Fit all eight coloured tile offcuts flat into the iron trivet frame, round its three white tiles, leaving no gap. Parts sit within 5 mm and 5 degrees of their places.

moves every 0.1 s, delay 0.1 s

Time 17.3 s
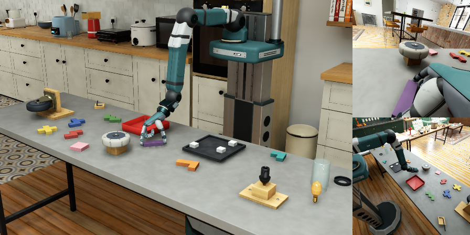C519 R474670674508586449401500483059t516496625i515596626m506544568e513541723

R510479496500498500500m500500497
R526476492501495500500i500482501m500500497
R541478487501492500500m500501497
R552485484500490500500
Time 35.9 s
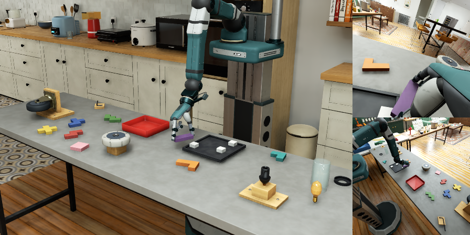C519 R513656661520593469417500445057t514499625i515598626m506545563e533523712

R565494489500487499500
R565498489500487499500
R566500490500486499500
R565501491500486500500
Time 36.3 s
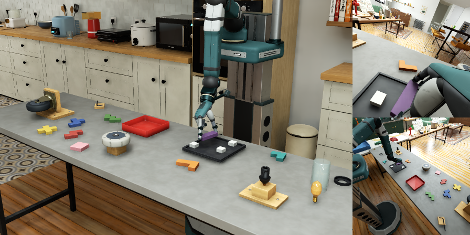C519 R540655657526593474429500430058t515499625i515598626m506545563e548520706

R558506493499488500500
R548511495499490499500
R533516497500493499500
R518517498
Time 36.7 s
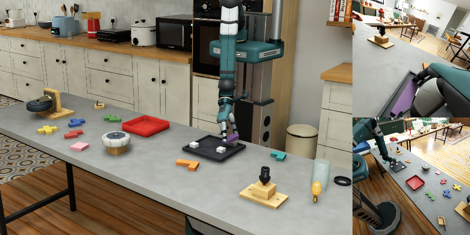C519 R560659655530593477440500420058t515499625i515598626m506545563e560524702

R508511499
R503503500500499500500
hold
hold
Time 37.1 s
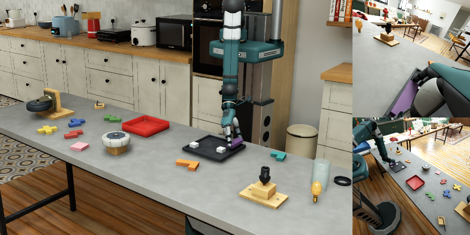C519 R562662655531593478442500419058t515499625i515598626m506545563e561527701

R500500500499502499500
R499500499498503498500
hold
hold
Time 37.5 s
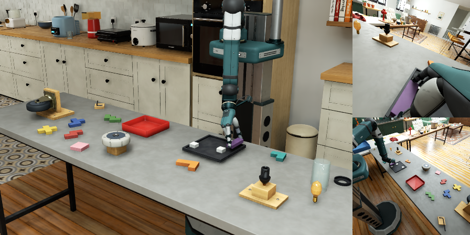C519 R562662655532592476440500420058t515499625i515598626m506545563e561527700

R500501500
R500503500
R500503500t503519501
R500503501
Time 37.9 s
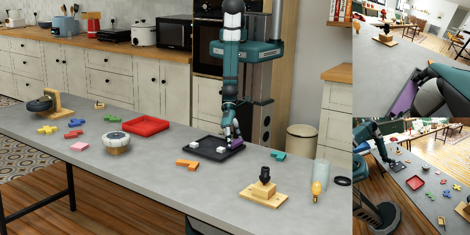C519 R562663655532592476440500420058t515499625i515598626m506545563e561528700

R500505501
R500506501
R501505500t500520500i500482502
R501503500500499501500
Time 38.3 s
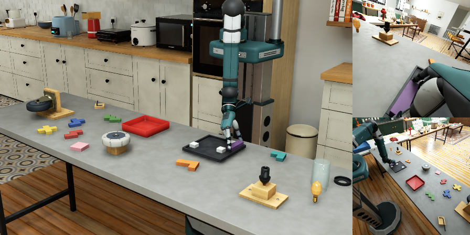C519 R562665655532592476440500420058t516498625i515598626m506545563e561531700

R501502500
R500502500t500514501i500487502
Rt500504501i500495501
Rt500498500i500501500
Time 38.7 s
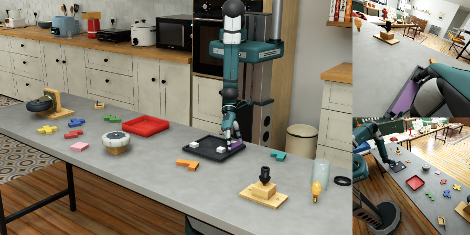C519 R562666655532592476440500420058t515498624i515598626m506545563e561531699

Rt501497500i501503499
Rt501497500i501503499
hold
Ri500504499
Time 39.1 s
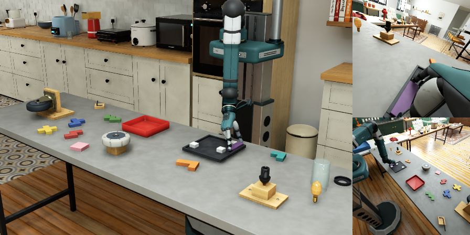C519 R562666655532592476440500420062t516494624i515599626m506545563e561531699

hold
hold
Rt500497500i500501500m500499504
Rm500500506
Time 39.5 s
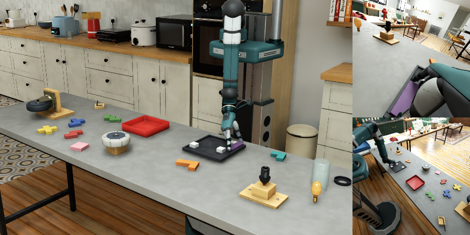C519 R562666655532592476440500420065t516493624i515602625m506545564e561531699

Rt499497500m500500506
Ri500501500m500500506
Rm500499505
Rm500499504
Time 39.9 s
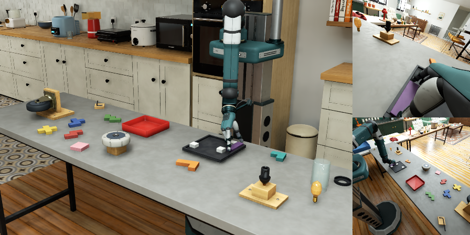C519 R562666655532592476440500420068t515490624i515602625m506544572e561531699

hold
hold
R498491498501500500500t500511500i500490500
R493483494502499502500t500506501i500496501
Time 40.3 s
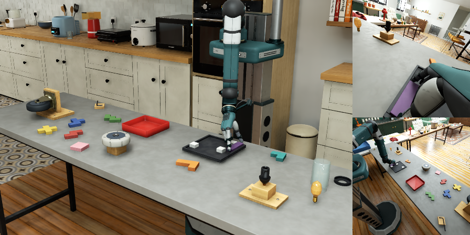C519 R562665655531592477440500420063t515493624i515600626m506544574e561530700

R480484483504496506500t500505500i500498500
R468491471506493509500t500504500i500497500
R459496464508491512500t500504500i500497500
R455498462508488513500i500497500
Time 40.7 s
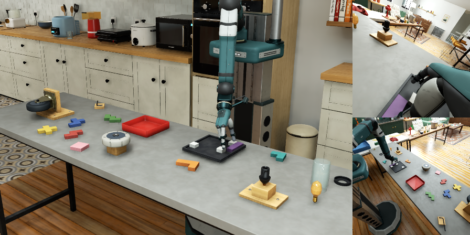C519 R549661644521597487448500415053t515501625i515593626m506544574e556526702

R454498462507486514500i500502500
R454499463506485514500t500508501i500494501m500500499
R454499463506485515500t500501500i500498500m500500501
R456499465505485514500t500504500i500496500m500500499
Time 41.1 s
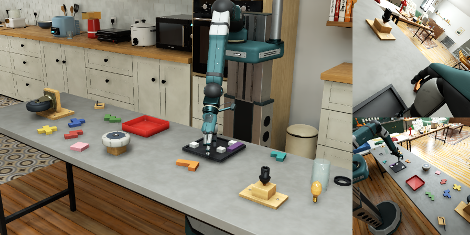C519 R529660628502600500468501405046t515505625i515590627m506544573e549533702

R462500470503486513500t500510500i500492500m500500497
R469502476501488511500t500498499i500501499m500500501
R478507483500492508500m500500502
R486510490500495505500
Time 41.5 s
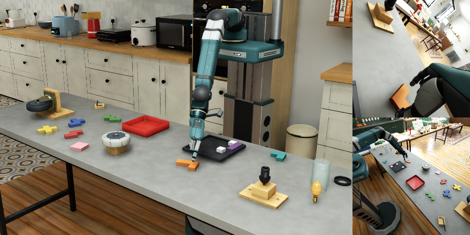C519 R515662617485599503484501401045t515506624i515589626m506543574e545545702

R493507496t500496500
hold
hold
R500500500
